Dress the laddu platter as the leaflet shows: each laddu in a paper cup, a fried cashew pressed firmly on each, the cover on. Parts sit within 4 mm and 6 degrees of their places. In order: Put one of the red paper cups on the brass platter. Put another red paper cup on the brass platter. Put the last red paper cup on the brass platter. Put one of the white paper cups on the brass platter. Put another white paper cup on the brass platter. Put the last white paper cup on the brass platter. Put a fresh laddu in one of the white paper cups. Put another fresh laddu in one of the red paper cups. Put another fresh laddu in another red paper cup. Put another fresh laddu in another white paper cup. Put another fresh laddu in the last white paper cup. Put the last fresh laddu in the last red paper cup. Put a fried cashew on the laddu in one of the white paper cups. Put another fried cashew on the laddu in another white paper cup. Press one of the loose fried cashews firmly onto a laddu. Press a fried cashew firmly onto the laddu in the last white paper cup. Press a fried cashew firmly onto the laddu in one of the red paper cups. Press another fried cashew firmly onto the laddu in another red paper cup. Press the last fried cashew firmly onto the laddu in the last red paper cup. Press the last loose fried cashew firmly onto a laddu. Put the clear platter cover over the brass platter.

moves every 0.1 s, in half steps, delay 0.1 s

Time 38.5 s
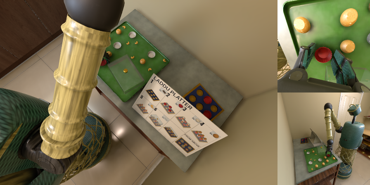C573 R452727366500600500594500534060e482564314

hold
hold
hold
R497498500
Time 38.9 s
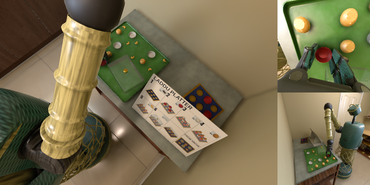C573 R452726366500600500594500534046e482564314

R498486499
R500470500
R507444498
R519424494e532466431
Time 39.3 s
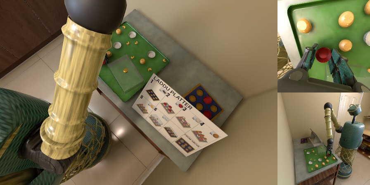C573 R452722366500600500594500534043e483562312

R546418489500502500500e546466415
R568428483500506500500e560478410
R590448480500512500500
R602466477498520499500
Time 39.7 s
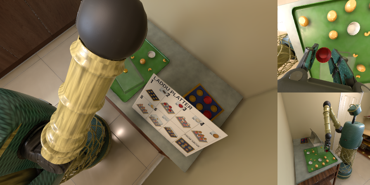C573 R466705362500600501596500529043e497555289

R607480478498526499500e546500435
R608488476498530499500e539502442
R609494474498530499500e536504449
R609498474498530499500e532504454
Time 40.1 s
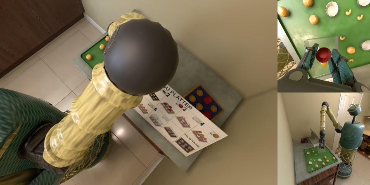C573 R486702358499600500599500512043e505556279

R609502474500530500500e530506457
R610502470501532498500e528508456
R610500467500532497500e527508458
R608500463500532497500e523508460
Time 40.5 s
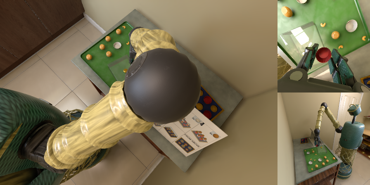C573 R509702352499600501599501489043e512558268

R607500460498532499500e523508460
R606500459498532499500e522508461
R605500456500532497500e520510463
R603502452500532497500e519510462
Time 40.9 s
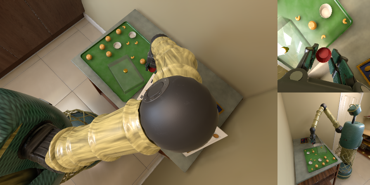C573 R532701344499600501594501466043e519560258

R600500450498530499500e518510463
R601500448498530499500e516510465
R600500447500532497500e515510466
R598500443500532497500e515512466
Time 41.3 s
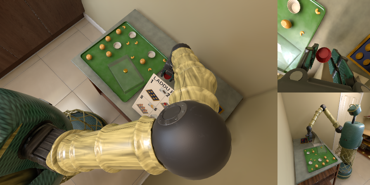C573 R554702333499600501584501446043e523563249

R596502442498530499500e516514469
R597506440498530499500e518516473
R595512444498528499500e520520477
R593518442498526499500e524526481
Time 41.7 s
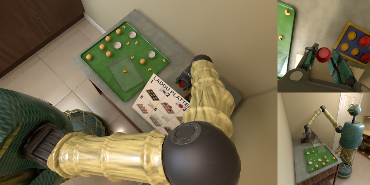C573 R575703320499600501570501429043e528567241

R589532444500518497500e530534483
R579544452500510497500e535540486
R554554468e533540500
R528554483e524532511
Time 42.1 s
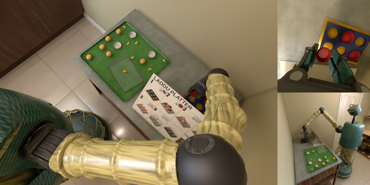C573 R593710309499600500561501421043e535574236

R509542494e516522512
R498524499e510512510
R496510502e505506506
R497506500e502504504
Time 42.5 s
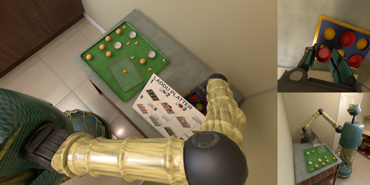C573 R595718308500600500561500421043e539580238

R497504500
hold
hold
hold
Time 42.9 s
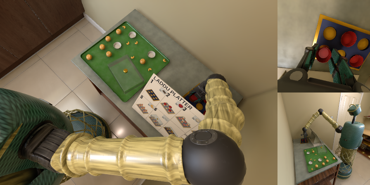C573 R595719308500600500561500421043e539580238

hold
hold
hold
R497498500
R497496500
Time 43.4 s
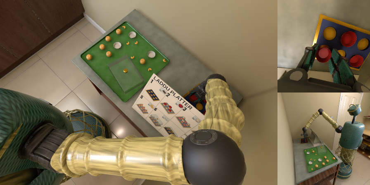C573 R595719308500600500561500421043e539580238

hold
hold
hold
R500512500
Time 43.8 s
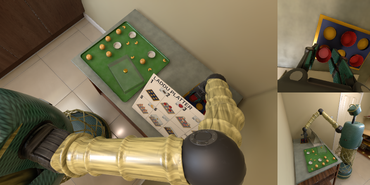C573 R595719308500600500561500421043e539580238

R501522498
R501526498
R500524500
R497516500
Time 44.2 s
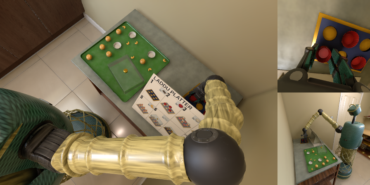C573 R595723308500600500561500421043e540582239

R497508500
hold
hold
hold
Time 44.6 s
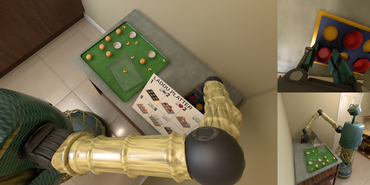C573 R595726308500600500561500421043e541583240

R499500502500500500507
hold
hold
hold
R498490499
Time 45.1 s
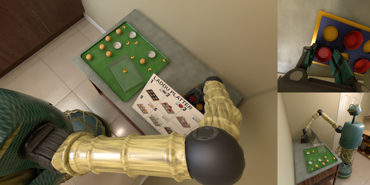C573 R595726308500600500561500421050e541584240

R498480499
R491464508
R479450522e478468506
R462448541500498500510e474464518
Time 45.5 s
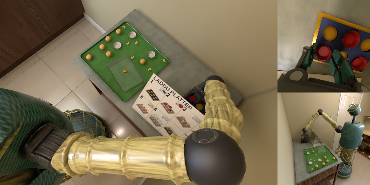C573 R595722308500600500561500421050e540582239

R445456564500494500500e473468532
R434470575500490500500e478476543
R431480578500486500500e481480548
R433486580500484500500e483486552
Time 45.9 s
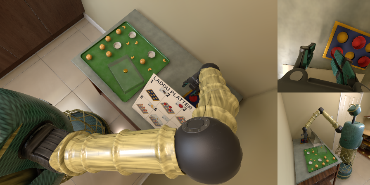C573 R584713320500600500565500424060e534575245

R431492578500484500500e485492554
R430496580502484501500e484494555
R430498580502486501500
R430498580502486501500
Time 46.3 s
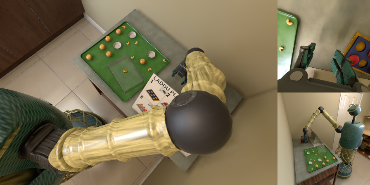C573 R568711340500600500574500433060e529571261

R431498578500484500500
R433498580500484500500
R429500582502484501500e479502562
R430502580502486501500e478504563
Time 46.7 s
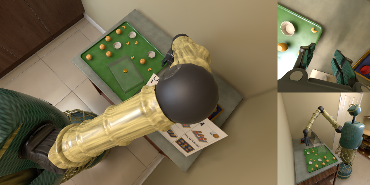C573 R555711355501600500580499441060e526571271

R433504580502486501500e479508562
R434508578502486501500e480512563
R435514574502488501500e478514563
R446520562e481516558
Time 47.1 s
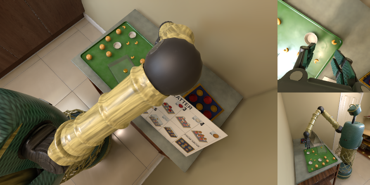C573 R540712372500600500586500450060e521573285

R463528542
R482528521500498500500
R494524508
R499516502
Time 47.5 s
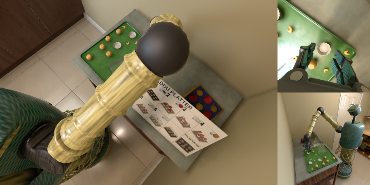C573 R531718382500600499588500453060e518577297

R500508500
hold
hold
R500500500
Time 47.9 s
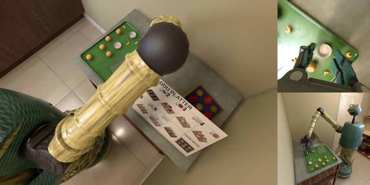C573 R531720382500600500588500453060e518578297

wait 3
R498500499
hold
R501500498
hold
R500500500
hold
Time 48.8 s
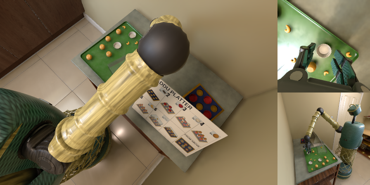C573 R532721382500600500588500453060e518578297

hold
R500510500
R502520501
R503524502
R502522501
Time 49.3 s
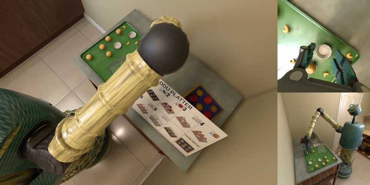C573 R532723382500600500588500453060e519579298

R500514500
R498508499
hold
hold
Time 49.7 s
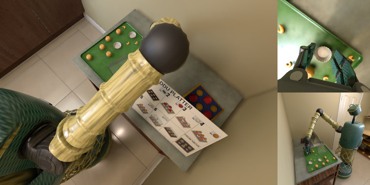C573 R532726382500600500588500453060e520581299

hold
R499500502500500500482
hold
hold
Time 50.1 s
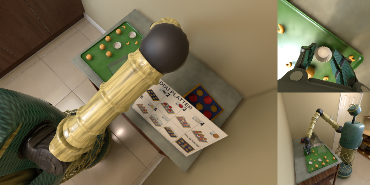C573 R532727382500600500588500453049e520581300

hold
R498498499
R498486499
R502472497
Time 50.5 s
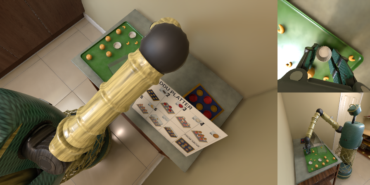C573 R532726382500600500588500453044e520581300

R516450485e498472466
R532436467
R551442448500504500500
R569458434500506500500
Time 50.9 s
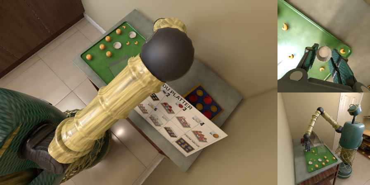C573 R537715377500600500588500453043e520576292

R578476426500510500500e528490426
R580486423500512500500e526494432
R579490422498512499500e526498435
R580494423498512499500e527504438
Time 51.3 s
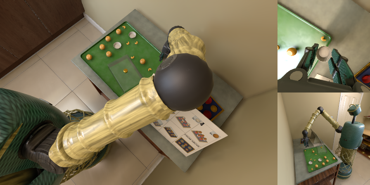C573 R556710359500600501584501445043e528573272

R580498423498512499500e526508439
R580500423498512499500e524510441
R580500423498512499500e523510442
R579498424500512500500e521512446
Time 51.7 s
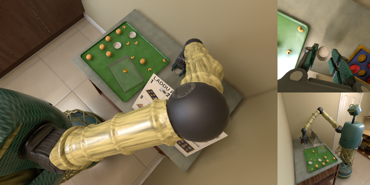C573 R571710344500600500579500439043e532575261

R579498424500512500500
R580500423498512499500
R582500421498512499500
R580500423498512499500e516516455
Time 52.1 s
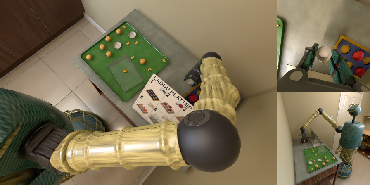C573 R589710328500600501573501432043e537578248

R580500423498514499500e514518458
R579500424498512499500e514520458
R579502422498512499500e517526458
R580504423498512499500e517526460
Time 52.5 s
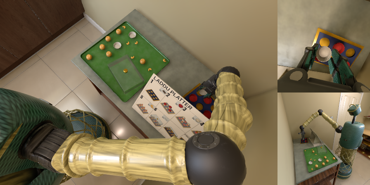C573 R607710311500600500566501425043e541583237

R578510423498510499500e519532464
R573516430498508499500e520534470
R556524445e518534479
R539528464e516530489
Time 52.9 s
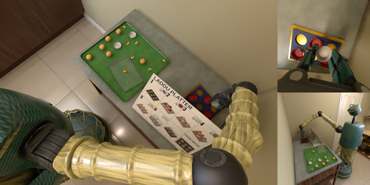C573 R623713295499600500561500421043e546590229

R518528483e511522498
R502520497e506512505
R493508502e505508504
R490500503e506510499
